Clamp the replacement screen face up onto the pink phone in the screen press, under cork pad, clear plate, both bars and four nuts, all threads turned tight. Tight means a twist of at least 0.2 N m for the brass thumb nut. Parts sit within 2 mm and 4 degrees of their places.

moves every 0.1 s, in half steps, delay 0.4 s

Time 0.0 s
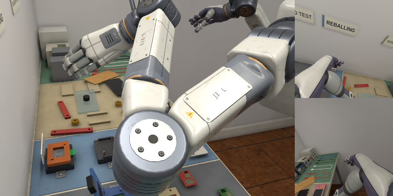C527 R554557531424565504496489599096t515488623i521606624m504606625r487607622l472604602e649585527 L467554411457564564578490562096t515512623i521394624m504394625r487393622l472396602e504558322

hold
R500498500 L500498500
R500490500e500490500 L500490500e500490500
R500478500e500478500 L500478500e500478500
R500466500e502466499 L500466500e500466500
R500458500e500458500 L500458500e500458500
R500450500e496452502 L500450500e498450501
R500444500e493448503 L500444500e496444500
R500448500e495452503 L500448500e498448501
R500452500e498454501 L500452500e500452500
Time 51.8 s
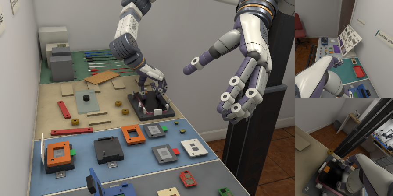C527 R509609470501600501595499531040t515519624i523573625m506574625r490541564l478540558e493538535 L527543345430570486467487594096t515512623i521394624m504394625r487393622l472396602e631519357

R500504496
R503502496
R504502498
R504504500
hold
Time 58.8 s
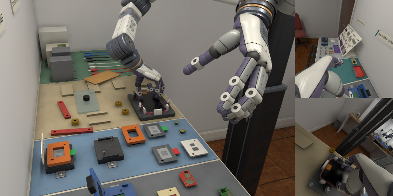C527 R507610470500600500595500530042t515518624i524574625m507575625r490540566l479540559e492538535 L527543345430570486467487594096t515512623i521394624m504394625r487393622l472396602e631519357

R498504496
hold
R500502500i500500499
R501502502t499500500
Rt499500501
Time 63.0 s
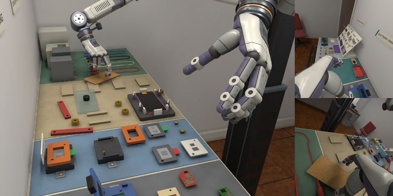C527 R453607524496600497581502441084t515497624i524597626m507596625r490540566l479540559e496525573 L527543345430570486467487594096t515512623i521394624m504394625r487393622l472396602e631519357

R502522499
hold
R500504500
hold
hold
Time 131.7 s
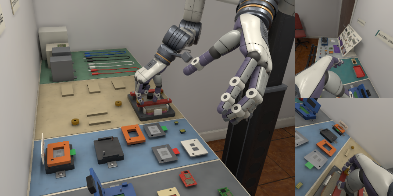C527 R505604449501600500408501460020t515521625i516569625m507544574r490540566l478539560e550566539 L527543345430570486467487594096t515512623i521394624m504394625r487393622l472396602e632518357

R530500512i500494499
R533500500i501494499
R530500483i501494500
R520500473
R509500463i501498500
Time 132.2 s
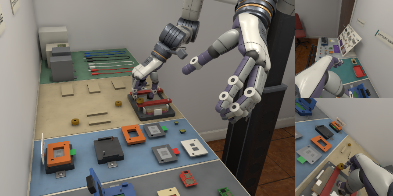C527 R504604457500600500408500460025t515521624i514577626m507544574r490540566l478539560e550566547 L527542345430570486467487594096t515512623i521394624m504394625r487393622l472396602e631519357

R492500461i501501500
R475500467i501504500
R465500477i500506501
R464502500i500505501
R471500518i499505501e478496515
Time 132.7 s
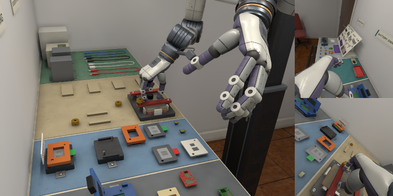C527 R509604454500600500408500461020t515521625i515568625m507544574r490540566l478539560e553566544 L527542345430570486467487594096t515512623i521394624m504394625r487393622l472396602e631519357

R485502534i499504500
R495502540
R508502536i499497500
R520502528i499494500
R529500515i500492500
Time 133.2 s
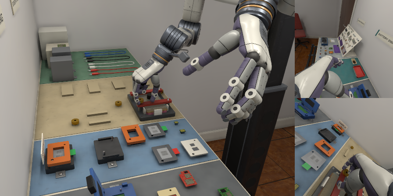C527 R503604450501600500408501460023t515521625i516574626m507544574r490540566l478539560e549566540 L527543345430570486467487594096t515512623i521394624m504394625r487393622l472396602e631519357

R534500501i501491499
R533500486i502491499
R525500473
R510500462
R493500463
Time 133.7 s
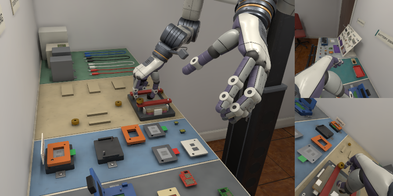C527 R505604458500600500408500461025t515521624i513578626m507544574r490540566l478539560e550566547 L527543345430570486467487594096t515512623i521394624m504394625r487393622l472396602e631519357

R477500471i500502500
R466500481i500504501
R464502500i499506501
R471500518i499506501
R483502533i498506500e488496530
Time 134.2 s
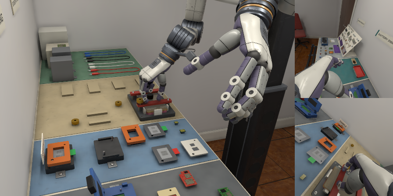C527 R509604452500600500408500460019t515521624i516567625m507544574r490540566l478539560e553566542 L527543345430570486467487594096t515512623i521394624m504394625r487393622l472396602e631519357

R492502544i498503500
R507502541
R522502532i500495500
R531500514i500494499
R534500501i501493499
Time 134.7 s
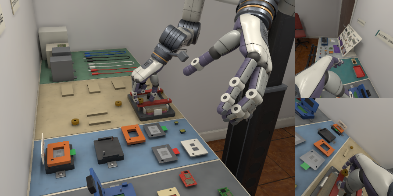C527 R503604451500600500408500460024t515521625i516576626m507544574r490540566l478539560e549566541 L527543345430570486467487594096t515512623i521394624m504394625r487393622l472396602e632519357

R530500483i501494499
R524500471i501494500
R510500462i501497500
R494502461i501501501
R477502467i501503501
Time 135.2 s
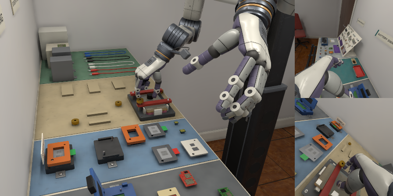C527 R506604458500600500408500461024t515521624i514575625m507544574r490540566l478539560e552566547 L527543345430570486467487594096t515512623i521394624m504394625r487393622l472396602e631519357

R465502479i500506501
R464500500i499506501
R473500518
R485500534i499505500e488494530
R493502541i499501500
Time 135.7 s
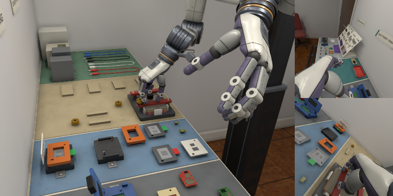C527 R508604450500600500408500460020t515521625i516567625m507544574r490540566l478539560e552567540 L527543345430570486467487594096t515512623i521394624m504394625r487393622l472396602e631519357

R508502539i499497499
R521502530i499494499
R531500514i500493499
R537500502i501493499
R532500484i501493500
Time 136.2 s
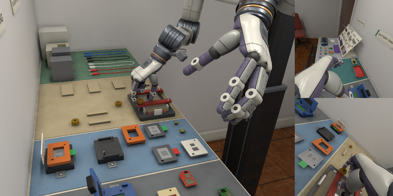C527 R502604453500600500408500460025t515521624i515579626m507544574r490540566l478539560e549566543 L527543345430570486467487594096t515512623i521394624m504394625r487393622l472396602e631518357

R525500473i501495500
R510500462
R495500462i501500500
R476500469i501503501
R465500479i500505501
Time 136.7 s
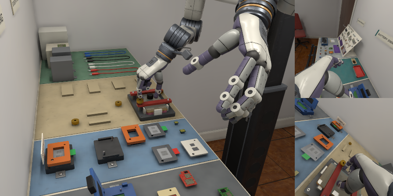C527 R508604457500600500408500461022t515521624i514572625m507544574r490540566l478539560e553566547 L527543345430570486467487594096t515512623i521394624m504394625r487393622l472396602e631519357

R466500499i500505501
R473500518i499505500
R474498519i499506500
R472498511i498503500e478498506
R479496501
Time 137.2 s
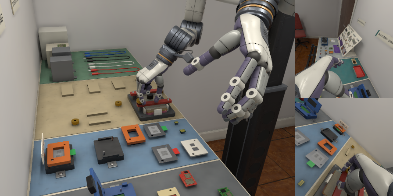C527 R506604449500600500408500460020t515521625i516568625m507544574r490540566l478539560e551567539 L527543345430570486467487594096t515512623i521394624m504394625r487393622l472396602e631519357

R490498498i500498500
Ri500498500
hold
Ri500499500
hold
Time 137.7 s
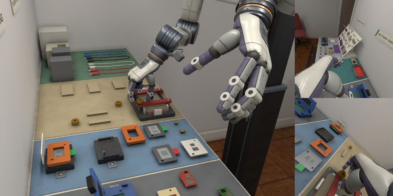C527 R500604451500600500408500460023t515521624i515575626m507544574r490540566l478539560e547566540 L527543345430570486467487594096t515512623i521394624m504394625r487393622l472396602e631519357

R501500502
R511502514
R526504530
R533504535
R532502529
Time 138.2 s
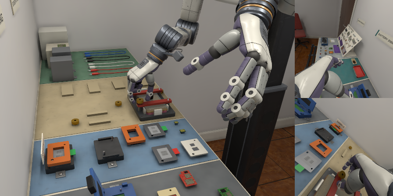C527 R499604451500600500408500460022t515521624i515573626m507544574r490540566l478539560e547566540 L527543345430570486467487594096t515512623i521394624m504394625r487393622l472396602e631519357

R532502516i501492499
R536502500i502490499
R532502484i502490499
R527500469i502493499
R509502463
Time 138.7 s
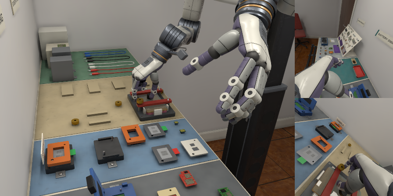C527 R504604457500600500408500461026t515521624i514579626m507544574r490540566l478539560e551566546 L527543345430570486467487594096t515512623i521394624m504394625r487393622l472396602e631519357

R492500464i500501501
R475500472i500503501
R468500480i499504501e473500477
R468500498i499504500
R475500517i499504500
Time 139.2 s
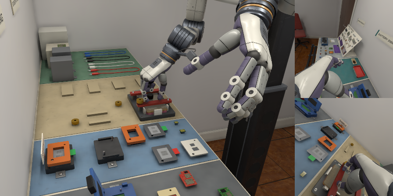C527 R510604453500600500408500460020t515521625i516568624m507544574r490540566l478539560e554566543 L527543345430570486467487594096t515512623i521394624m504394625r487393622l472396602e631519357

R483500533i499504500
R491502542
R507502541
R522502532i499493500
R533502517i500491499
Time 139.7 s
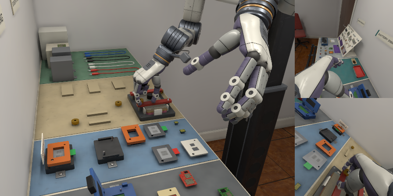C527 R504604450501600500408500460022t515521625i516572625m507544574r490540566l478539560e550566540 L527543345430570486467487594096t515512623i521394624m504394625r487393622l472396602e632518357

R537500502i501490499
R532500484i502490499
R527500469
R513500463i501497500
R495502462
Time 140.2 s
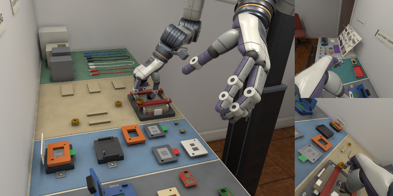C527 R505605458500600500408500461025t515521624i513578626m507544574r490540566l478539560e552566547 L527543345430570486467487594096t515512623i521394624m504394625r487393622l472396602e631518357

R477500471i500503501e477504471
R469500482i500504501
R469498500
R475500517i499504500
R484500532i499504500
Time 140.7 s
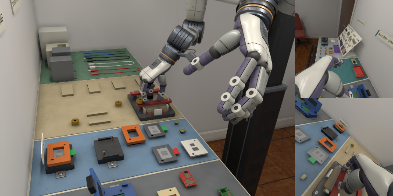C527 R509604452500600500408500460020t515521625i515568625m507544574r490540566l478539560e554566542 L527543345430570486467487594096t515512623i521394624m504394625r487393622l472396602e631519357

R491502542
R507502541i498498499
R520502532i499493499
R533502517i500491499
R539500503i501490499
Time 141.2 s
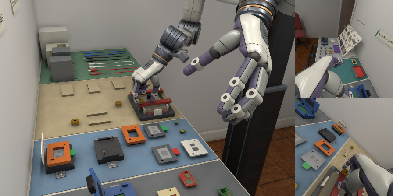C527 R503604451500600500408500460024t515521625i516576626m507544574r490540566l478539560e550566541 L527543345430570486467487594096t515512623i521394624m504394625r487393622l472396602e632519357

R535500485i501491499
R528500471i501492499
R510500462i501497500
R495500462i501501501
R477500471i500503501e477502471
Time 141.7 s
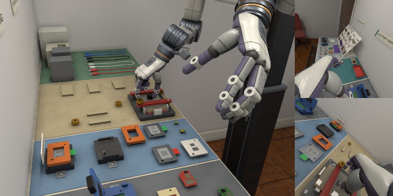C527 R506605458500600500408500461024t515521624i514575625m507544574r490540566l478539560e553566547 L527542345430570486467487594096t515512623i521394624m504394625r487393622l472396602e631519357

R469502482i500504501
R469500500
R476500518i499503500
R484500532i499503500
R493502541
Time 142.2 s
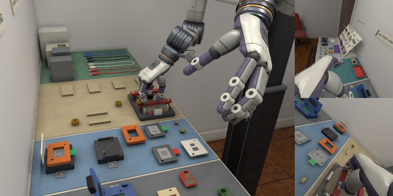C527 R508605450500600500408501460020t515521625i516569625m507544574r490540566l478539560e553567540 L527543345430570486467487594096t515512623i521394624m504394625r487393622l472396602e631519357

R507502541
R520500532i499493499
R533500517i500491499
R538500501i501490499
R535500485i502490499
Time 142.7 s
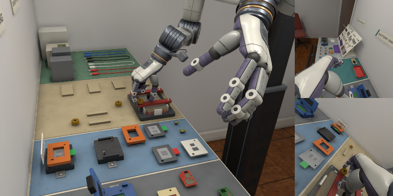C527 R503604453500600500408500460026t515521625i515579626m507544574r490540566l478539560e550566543 L527543344430570486467487594096t515512623i521394624m504394625r487393622l472396602e632519357

R526500472
R514500460i501495500
R496502464i500500501
R479500470i500503501e477502471
R469498482i500504500
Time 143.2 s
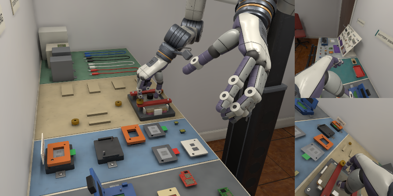C527 R508605457500600501408500461022t515521624i514572625m507544574r490540566l478539560e554566546 L527542345430570486467487594096t515512623i521394624m504394625r487393622l472396602e631519357

R472480487
R487462491
R497462493i499502500
R503480496
hold
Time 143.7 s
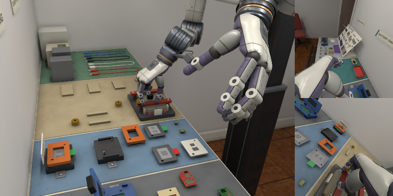C527 R506604449500600500408500460021t515521625i515570625m507544574r490540566l478539560e552567539 L527543345430570486467487594096t515512623i521394624m504394625r487393622l472396602e631519357

hold
hold
R490500507500494500500
R480500514500484500500
R460500528500470500500
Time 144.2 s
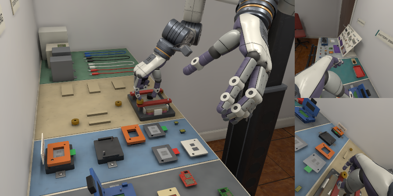C527 R505599448500600500408500460022t515521624i515573625m507544574r490540566l478539560e550567536 L527543345430570486467487594096t515512623i521394624m504394625r487393622l472396602e631519357

R444502540500456500500
R427502555500444500500
R417502562500436500500
R421504558499440498500
R431512551497448499500
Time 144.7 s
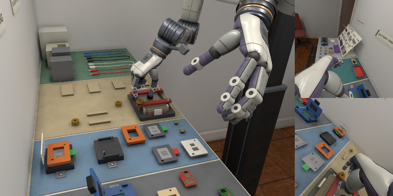C527 R501599450500600500413500451022t515521624i515573625m507544574r490540566l478539560e546566541 L527543345430570486467487594096t515512623i521394624m504394625r487393622l472396602e631519357

R452522534497464499500
R470532521498476501500
R486538509500488500500
R495538504
R501528502
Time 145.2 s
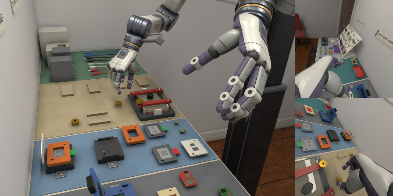C527 R484600463500600501445501417022t515521624i515573625m507544574r490540566l478539560e524555561 L527543345430570486467487594096t515512623i521394624m504394625r487393622l472396602e632519357

R503518501
R502508499
hold
hold
hold
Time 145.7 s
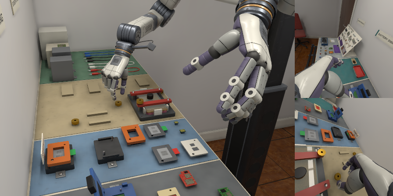C527 R479608466500600500454500411022t515521624i515573625m507544574r490540566l478539560e521552564 L527543345430570486467487594096t515512623i521394624m504394625r487393622l472396602e631519357

R500506500
R500514500
R500526500
R500530500
R500526500
R500520500
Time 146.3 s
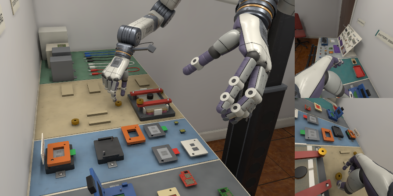C527 R480609466500600500454500411022t515521624i515573625m507544574r490540566l478539560e521552564 L527543345430570486467487594096t515512623i521394624m504394625r487393622l472396602e631519357

hold
hold
hold
Rt500506500i500496500
hold
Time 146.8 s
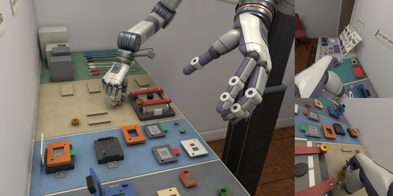C527 R479615466500600500454500411022t515521624i515573625m507544574r490540566l478539560e522553562 L527543345430570486467487594096t515512623i521394624m504394625r487393622l472396602e631519357

Ri500496500
Rt500505500i500496500
Rt500504500i500496500
Rt500504500i500496500
Rt500499500i501495500
Rt500504499i501496499
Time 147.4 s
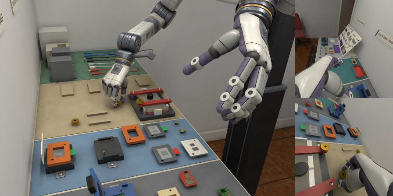C527 R480615466500600500454500411015t515527624i515569625m507544574r490540566l478539560e522553562 L527543345430570486467487594096t515512623i521394624m504394625r487393622l472396602e631519357

Rt500509498i501493498m500500498r500500497l501500498
Rt501513496i501491497m500500497
Rr500500497l501500497
Rt501512496i501489497m500500497r500500497
R500500500t501511497m500500497r500500497l501500498
Rm500500497r500500497l500500498
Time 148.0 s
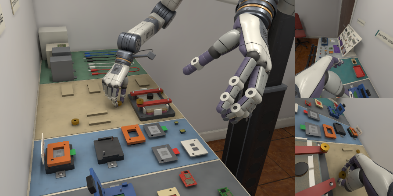C527 R480615466500600500454500411010t515529625i515565625m507544573r490540565l479539559e522553562 L527543345430570486467487594096t515512623i521394624m504394625r487393622l472396602e631519357

Rm500500497r500500497l500500498
hold
R500496500m500500497r500501497l500501498
R500490500
R500478500m500500497l500501498
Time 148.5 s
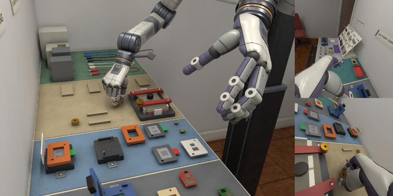C527 R479615466500600500454500411009t515531624i515565625m507544568r491540560l479539555e522553562 L527543345430570486467487594096t515512623i521394624m504394625r487393622l472396602e631519357

R500464500m500501498r499501499
R500452500e484486512
R500444500r499501499l500501499
R507442505500494500500
R520448510500482500500
R536462518500468500500
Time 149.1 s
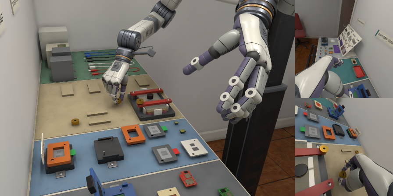C527 R480612466500600500454500411009t515531624i515565625m507544564r490541557l479541552e522553563 L527543345430570486467487594096t515512623i521394624m504394625r487393622l472396602e631519357

R552480526500454500500
R553498528500452500500i502488497r500501500
R549510523500458500500t501512497i502487497
R534516515501472497500
R517516507499486498500
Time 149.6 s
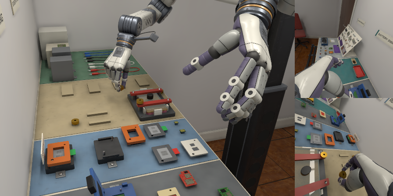C527 R483599468500600500464500407009t515531624i515565625m507545563r490542556l478542551e517547569 L527543345430570486467487594096t515512623i521394624m504394625r487393622l472396602e631519357

R504512503
hold
hold
hold
hold
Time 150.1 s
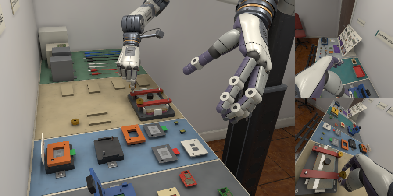C527 R493601473500600500492500400009t515531624i515565625m507545563r490543556l478542551e515542575 L527543345430570486467487594096t515512623i521394624m504394625r487393622l472396602e631519357

R502502499
R502504499
R502506499503500501500
R502506499
R502508499
R502508499
R500508500
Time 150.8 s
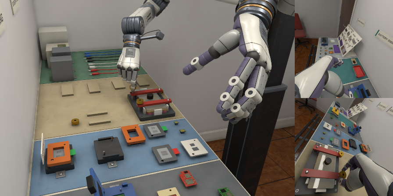C527 R493602473500600500492500400009t515531624i515565625m507545563r490543556l478542551e515542575 L527543345430570486467487594096t515512623i521394624m504394625r487393622l472396602e631519357

R500508500
hold
R500500500
hold
hold
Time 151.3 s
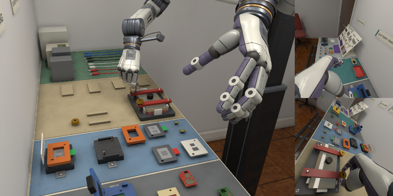C527 R493604473499600501492501400009t515531624i515565625m507545563r490543556l478542551e515543574 L527543345430570486467487594096t515512623i521394624m504394625r487393622l472396602e631519357

hold
hold
hold
R500500500500514500500
R500500500500532500500
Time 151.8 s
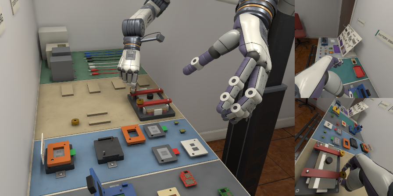C527 R493604473499600501492501400009t515531624i515565625m507545563r490543556l478542551e515543574 L527543345430570486467487594096t515512623i521394624m504394625r487393622l472396602e631519357

R500500500500556500500
R499500498500572500500
R499500498500582500500
R499500498500584500500
R498500501501570502500t503512496
R498500501501552502500
R498500501501528502500
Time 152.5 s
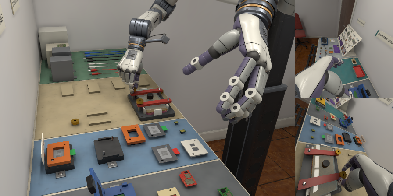C527 R493604472500600501462501408009t515531624i515565625m507545563r490543556l478542551e525549573 L527543345430570486467487594096t515512623i521394624m504394625r487393622l472396602e631519357

hold
hold
hold
hold
Rt500506499i501494499
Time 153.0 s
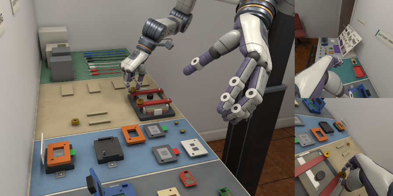C527 R493604472500600500421500439009t516531624i515565625m507545563r490543556l478542551e542559565 L527543345430570486467487594096t515512623i521394624m504394625r487393622l472396602e631519357

Rt500501500i500500501
Rt500498500i500502500
Rt500496500i500504500
Rt500493500i500507499m500499503r500499502l500499501
Rt499493500m500499506r500499504l500499503
Ri500503500l500499503
Rm499500506r500499506l501499505
Rm499500505
